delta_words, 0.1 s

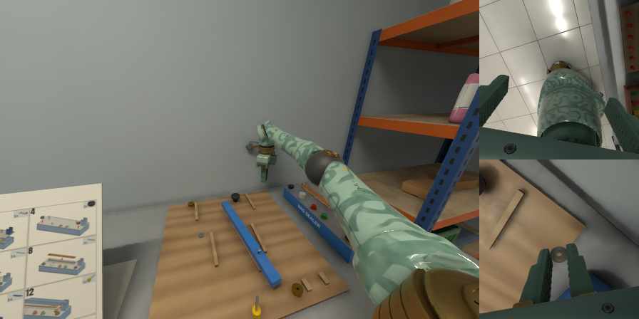R 110 328 640, -1 100 0, 39 0 92, 18. L -367 357 -224, 6 100 -5, 25 3 97, 110. Base. Head -46 20. Camera 421, 0 35 94, 100 0 0

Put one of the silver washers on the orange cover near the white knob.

R right 9 up 14 near 1 ccw 1 close 5 L right 0 B500500500
